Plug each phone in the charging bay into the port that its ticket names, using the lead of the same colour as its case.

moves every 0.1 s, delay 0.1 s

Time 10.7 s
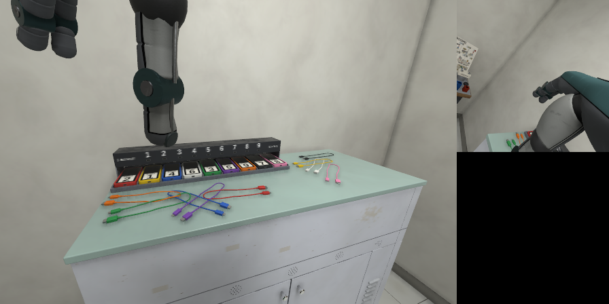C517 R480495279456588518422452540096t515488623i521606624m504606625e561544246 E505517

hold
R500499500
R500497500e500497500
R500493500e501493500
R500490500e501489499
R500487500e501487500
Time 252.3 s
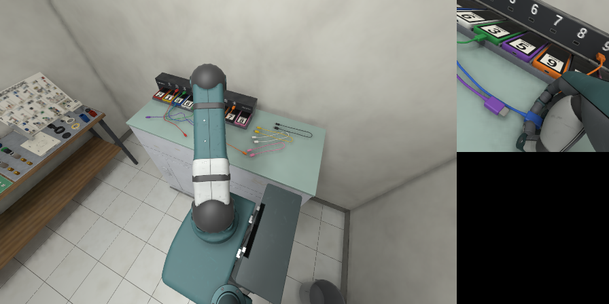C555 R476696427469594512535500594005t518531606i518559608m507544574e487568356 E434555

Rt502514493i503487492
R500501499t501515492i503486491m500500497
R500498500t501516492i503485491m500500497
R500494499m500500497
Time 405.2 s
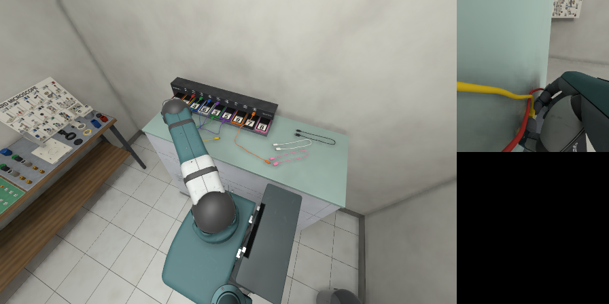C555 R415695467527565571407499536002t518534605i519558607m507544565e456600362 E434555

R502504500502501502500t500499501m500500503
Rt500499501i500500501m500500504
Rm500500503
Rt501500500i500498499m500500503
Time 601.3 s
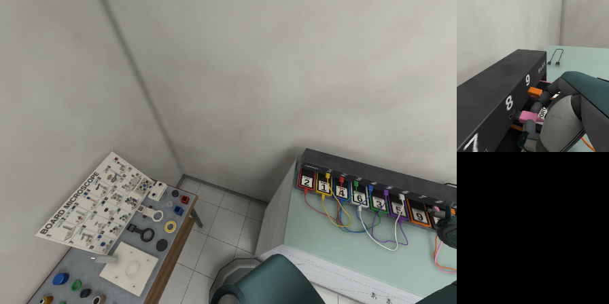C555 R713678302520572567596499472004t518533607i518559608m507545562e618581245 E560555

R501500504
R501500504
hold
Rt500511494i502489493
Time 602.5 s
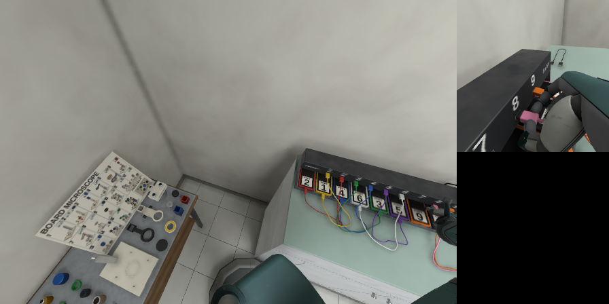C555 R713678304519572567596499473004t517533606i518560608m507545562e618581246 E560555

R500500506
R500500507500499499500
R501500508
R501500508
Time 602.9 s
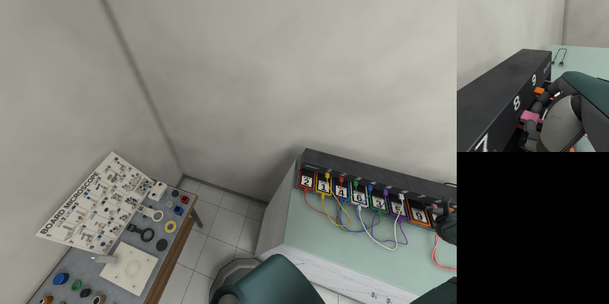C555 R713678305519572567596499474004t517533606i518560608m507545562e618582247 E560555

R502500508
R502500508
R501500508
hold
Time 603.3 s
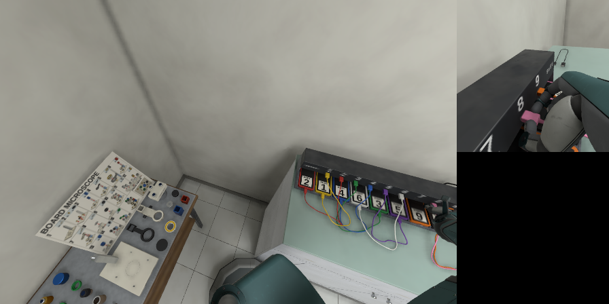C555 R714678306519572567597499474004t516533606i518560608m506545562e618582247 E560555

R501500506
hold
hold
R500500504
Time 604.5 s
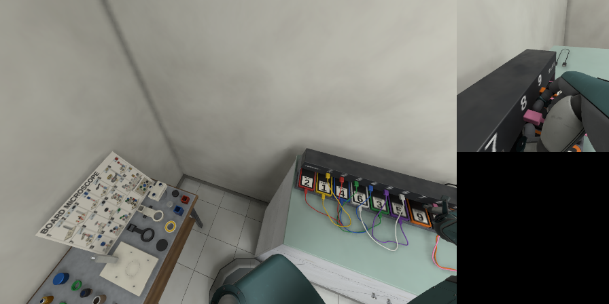C555 R713678306519572567597499474012t516528607i517565608m506545562e618582247 E560555

R500499498t501500500m500498507
R498495495500501500500t501500500m500498508
R497489491m500500506
R495483487500502500500m500501505
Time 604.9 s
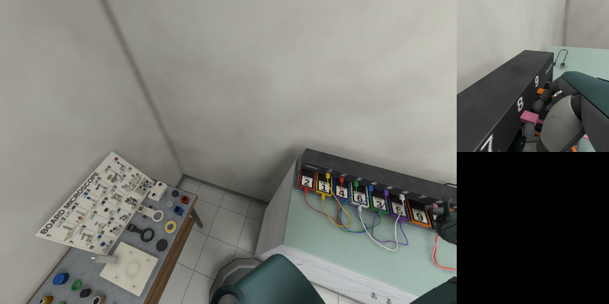C555 R713675304520572567596499473011t517528607i517566608m506543571e617579245 E560555

R492480486
R482480490498499500500
R470484495495496500500
R455492502493492499500
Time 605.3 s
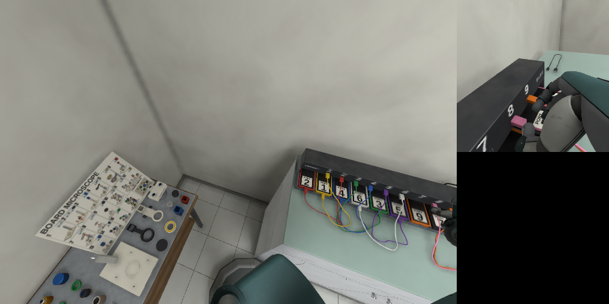C555 R705668299519574565597498475012t517528607i517566608m507544574e612569243 E560555

R445500508491489499500
R440504512490487499500
R438504514490486499500
R437504514490485498500
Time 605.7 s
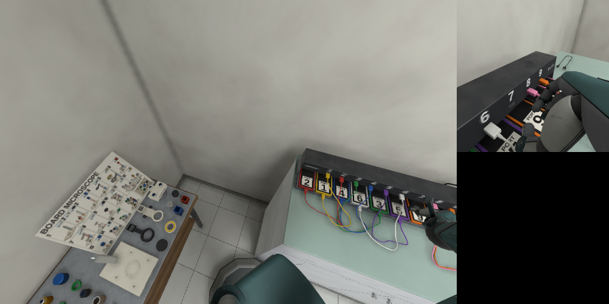C555 R681668302510581557600493493012t517528607i517566608m507544574e603558244 E560555

R437504514490484498500
R438504514491484498500
R437504514491483498500
R436505514491482498500
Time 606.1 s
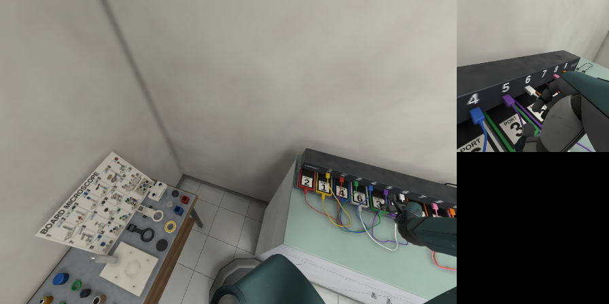C555 R655670307501588547598490517012t517528607i517566608m507544574e593552247 E560555

R437504514491482498500
R437504515491481497500
R436504515492480497500
R436503515492479497500
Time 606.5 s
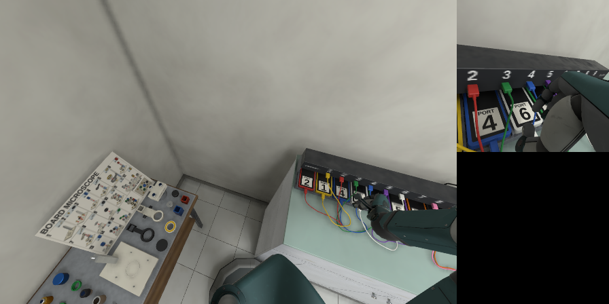C555 R629672311494594535589489544012t517528607i517566608m507544574e583547250 E560555

R436503514492479496500
R436504514492478496500
R435505515493477496500
R435507515493477496500
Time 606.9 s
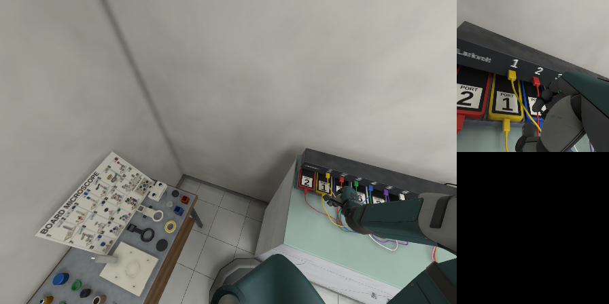C555 R604674316492597521570490571012t517528607i517566608m507544574e573544253 E560555

R435508514493476495500
R435508514494475495500
R434508513494475495500
R434508513495475495500
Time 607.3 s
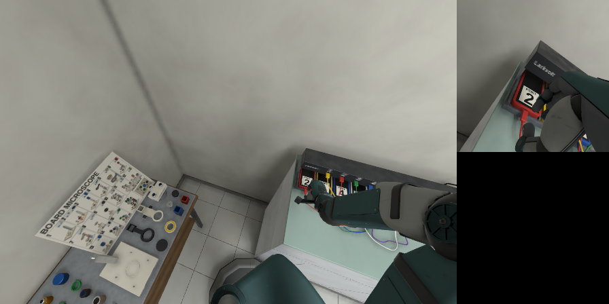C555 R578677320495599509541494591012t517528607i517566608m507544574e563544258 E560555

R434507514495475494500
R433508513496475494500
R435508512496475494500
R445506510497480495500
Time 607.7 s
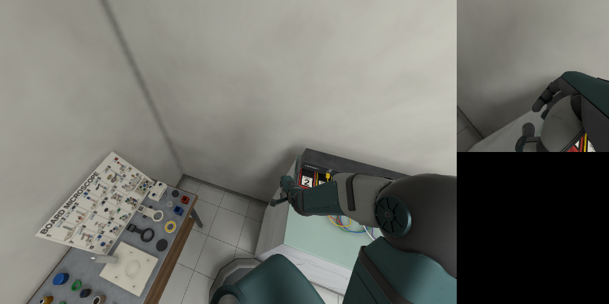C555 R553680325502600502505498600012t517528607i517566608m507544574e552546262 E560555

R459504508498485497500
R476503504499492499500
R489501501
hold
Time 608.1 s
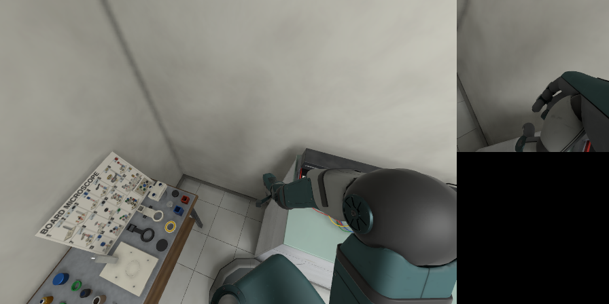C555 R543682327505600500492500600012t517528607i517566608m507544574e547547264 E560555

hold
hold
hold
R499500501
hold
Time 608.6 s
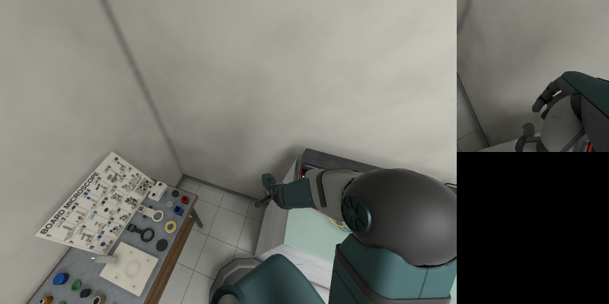C555 R542681327505600501492500600012t517528607i517566608m507544574e546548264 E560555

hold
hold
B500500497
B498500490
B497500479
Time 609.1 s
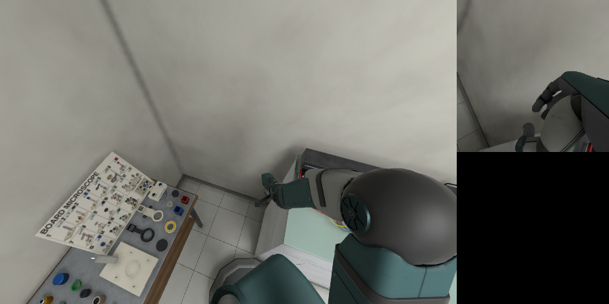C555 R542682327504600501492500600012t517528607i517566608m507544574e547548264 E560555

B495500468
R501500499 B493500458
B491500448
B490501440
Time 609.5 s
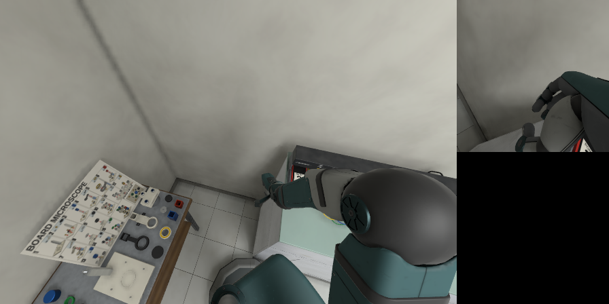C555 R542682327505600500492500600012t517528607i517566608m507544574e547548263 E560555

R501500500 B489501433
B489501428
B488501423
B487501420
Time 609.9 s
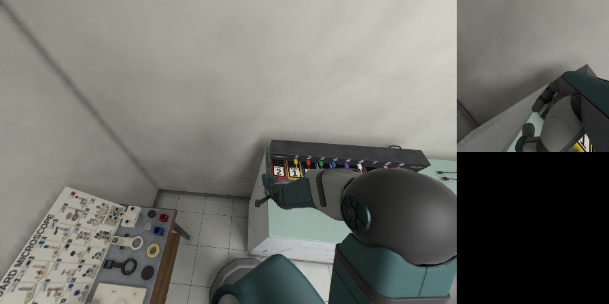C555 R542682327505600501492500600012t517528607i517566608m507544574e548548263 E560555

B487501419
B487501420
B487501421
B488501425
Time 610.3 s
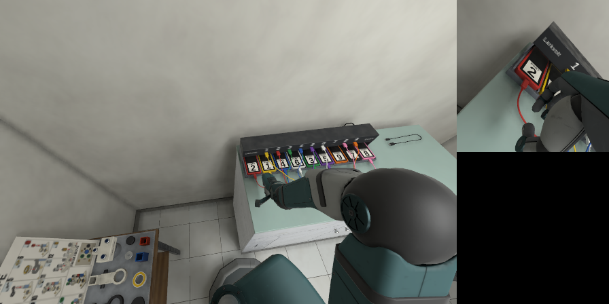C555 R542682327505600501492500600012t517528607i517566608m507544574e548548263 E560555

B489501430
B490501437
B491501444
B492501453
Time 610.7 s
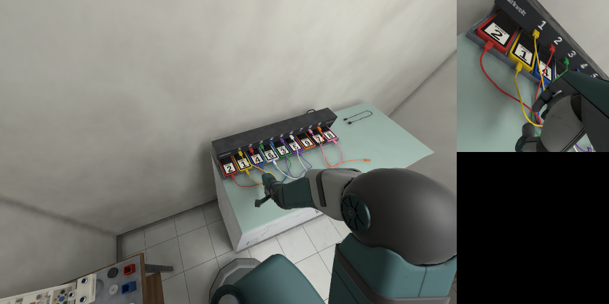C555 R542682327505600501492500600012t517528607i517566608m507544574e547548264 E560555

B494500462
R500499500 B496500473
R500500500 B497500484
R499500500 B500500494
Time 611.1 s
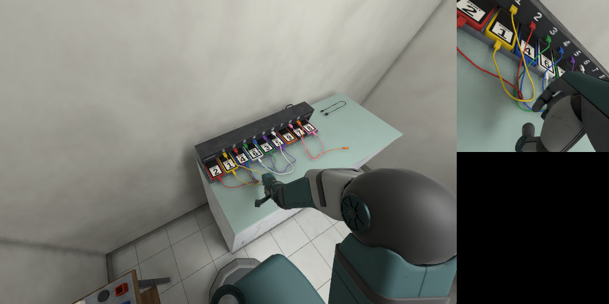C555 R542681327505600501492500600012t517528607i517566608m507544574e546548264 E560555

B505500499
B512500500
B520500500
B529500500
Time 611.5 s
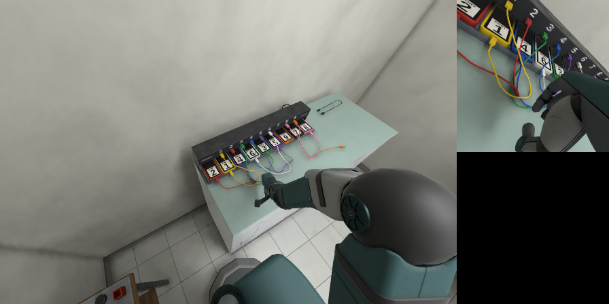C555 R542681327505600501492500600012t517528607i517566608m507544574e548548265 E560555

B536500500
B543500499
B549500499
B554500499
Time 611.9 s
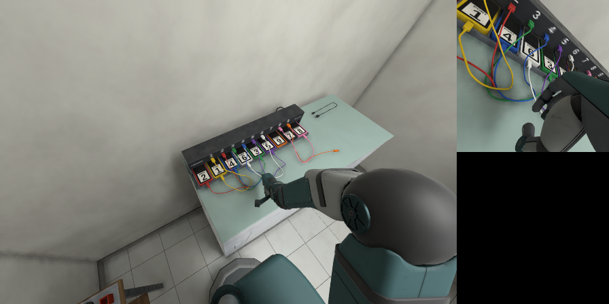C555 R542681327505600501492500600012t517528607i517566608m507544574e549548266 E560555

B559500500
B564500500
B568500500
B571500500
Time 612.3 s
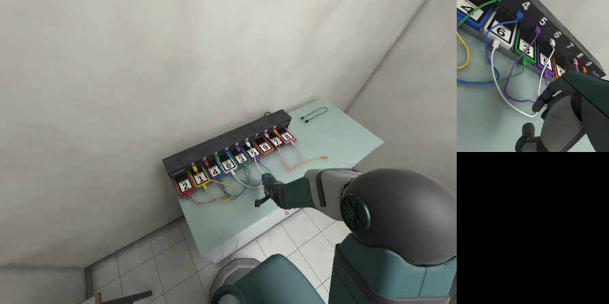C555 R542681327505600501492500600012t517528607i517566608m507544574e550548266 E560555

B572500500
B573500500
B573500500
B572500501
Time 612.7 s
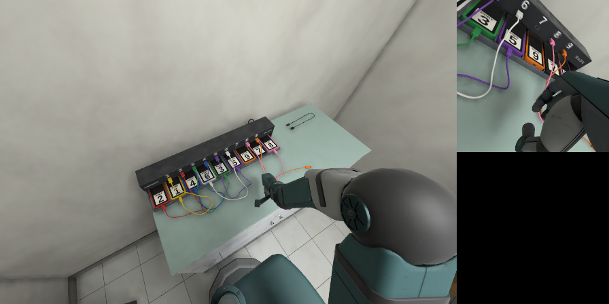C555 R542682327504600501492500600012t517528607i517566608m507544574e550548266 E560555

B570500501
B568500500
B565500500
B560500500
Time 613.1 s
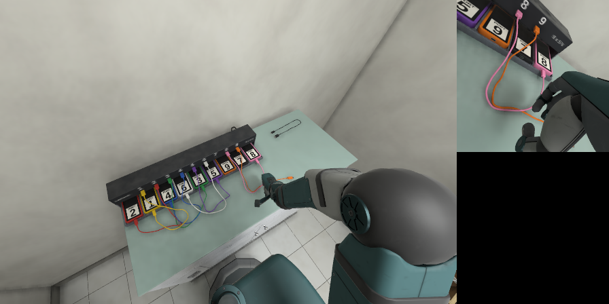C555 R542682327504600501492500600012t517528607i517566608m507544574e549548266 E560555

B555500500
B550500500
B544500500
B536500500
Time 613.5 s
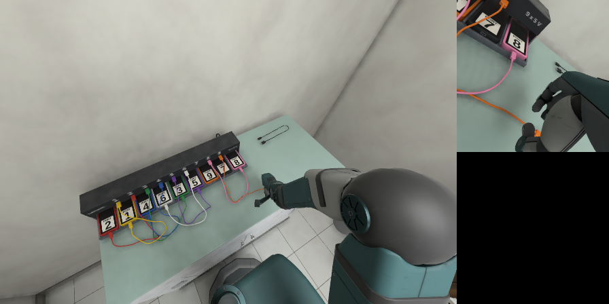C555 R542682327504600500492500600012t517528607i517566608m507544574e548548265 E560555

B529500500
B522500500
B514500500
B506500500
